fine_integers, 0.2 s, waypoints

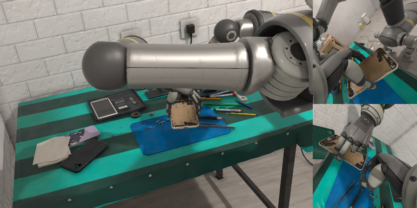R 590 214 144, -12 2 -99, 35 94 -2, 0, tips 14 28 91, 15 46 92, 6 36 58, -9 34 52, -18 34 47. L 525 291 126, -1 0 -100, 28 96 -1, 72, tips 12 4 104, 19 -80 105, 6 -81 105, -8 -36 47, -18 -35 42. Camera -275 594 636, 84 -24 -48, -32 -94 -10
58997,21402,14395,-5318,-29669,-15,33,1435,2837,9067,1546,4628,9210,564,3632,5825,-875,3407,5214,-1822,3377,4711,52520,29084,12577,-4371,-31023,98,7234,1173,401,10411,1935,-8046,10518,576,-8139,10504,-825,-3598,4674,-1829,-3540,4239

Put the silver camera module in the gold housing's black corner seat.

58550,22815,14171,-5461,-29685,-76,37,1456,3073,8978,1539,4406,9101,554,3627,5880,-886,3409,5196,-1791,3335,4722,51992,27817,12890,-4476,-30971,179,5771,1398,-2616,10399,1854,-6164,10591,547,-7162,10532,-842,-3530,4746,-1798,-3543,4229
